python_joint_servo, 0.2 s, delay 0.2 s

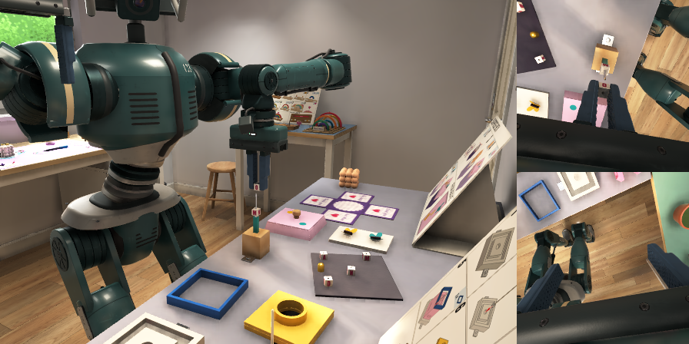R joints 22 128 11 122 -41 98 -149, 254 -330 1195, 0 0 -100, 0 -100 0, 110. L joints 99 31 -94 127 -84 86 15, 316 69 976, 1 0 -100, -99 -17 -1, 14. Torso joints 386. Base. Camera 780 -523 1199, -59 76 -26, 79 62 0
right.servo_j([0.389, 2.226, 0.194, 2.122, -0.712, 1.714, -2.594])
right.gripper.move(0.110)
left.servo_j([1.725, 0.534, -1.636, 2.210, -1.464, 1.499, 0.264])
left.gripper.move(0.014)
torso.move(0.386)
base.move(0.000, 0.000, 0.000)

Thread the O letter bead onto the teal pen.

left.servo_j([1.719, 0.520, -1.639, 2.197, -1.471, 1.497, 0.264])
left.gripper.move(0.010)
